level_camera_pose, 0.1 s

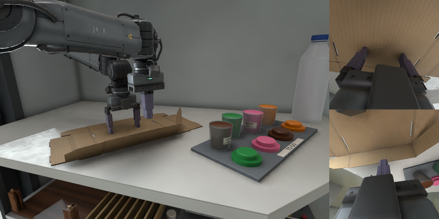R -55 165 556, 1 100 0, 86 -1 51, 0. L -157 250 677, 0 100 0, -84 0 -54, 94. Base. Camera 265, -1 27 96, 100 3 0
R486541389501600500586499551000 L461563419500600500416500446094 B500500500

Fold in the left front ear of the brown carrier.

R478542380500600500586500551000 L460565419500600500416500446094
